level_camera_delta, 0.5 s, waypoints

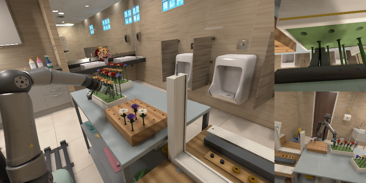R -210 339 882, 58 66 47, -63 0 78, 5. Base. Camera 566, -4 35 93, 99 10 0

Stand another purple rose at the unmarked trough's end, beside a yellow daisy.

R500500500500500500523
